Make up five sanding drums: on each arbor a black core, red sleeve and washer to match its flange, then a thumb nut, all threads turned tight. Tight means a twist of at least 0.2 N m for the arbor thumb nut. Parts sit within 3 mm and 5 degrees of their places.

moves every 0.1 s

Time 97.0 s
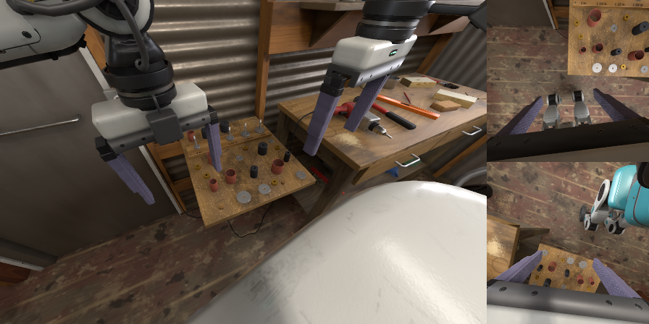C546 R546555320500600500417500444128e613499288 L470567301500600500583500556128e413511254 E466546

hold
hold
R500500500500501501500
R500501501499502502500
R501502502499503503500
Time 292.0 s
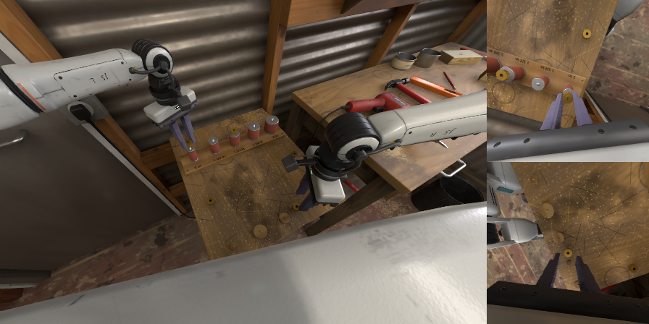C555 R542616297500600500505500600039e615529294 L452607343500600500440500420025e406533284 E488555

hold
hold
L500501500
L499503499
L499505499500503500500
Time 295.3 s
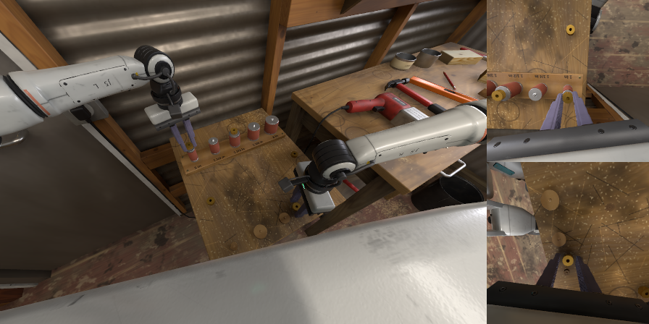C555 R542632297500600500488500599039e611535298 L452610343500600500420500440025e406535284 E488555

hold
hold
hold
hold
R497493507500497500500
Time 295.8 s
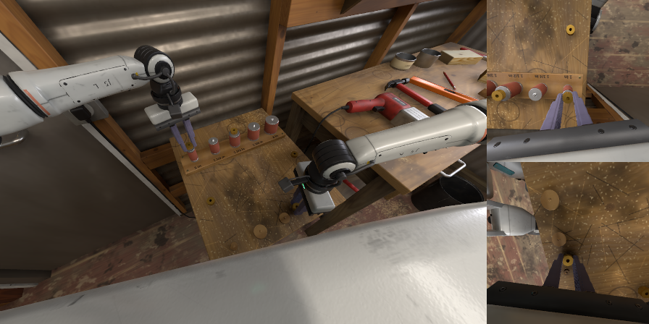C555 R542632297500600500488500599024e611535298 L452610343500600500420500440025e406535284 E488555

R493486515500493500500
R489485525500488500500
R486488531500484500500
R486490532500482500500e484489512
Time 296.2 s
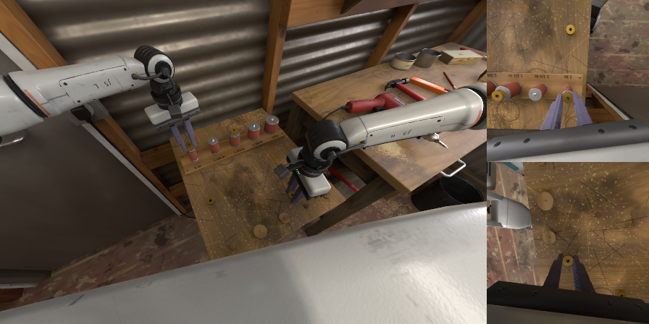C555 R539627305500600500475500597024e608531301 L452610343500600500420500440025e406535284 E488555

R487490531501482500500
R487491529501482500500
R488492527501482500500
R489492526501482500500
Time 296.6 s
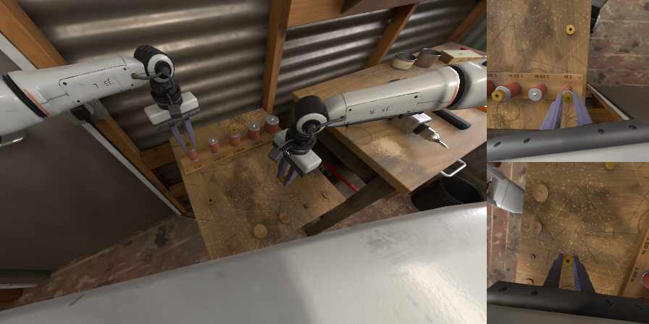C555 R532622319500600500447500585024e601528305 L452609343500600500420500440025e406534284 E488555

R489492525500482500500
R489492525500482500500
R489492524500482500500
R490493524501481500500
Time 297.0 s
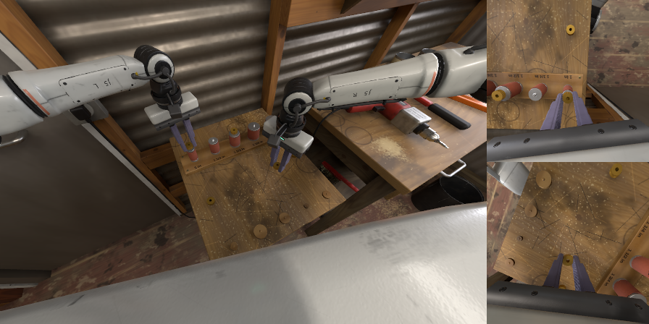C555 R528618330500600500426500567024e595527308 L452609343500600500420500440025e406535284 E488555

R490493524501481500500
R490493524500482500500e484496507
R489492524500482500500
R489492524501482501500
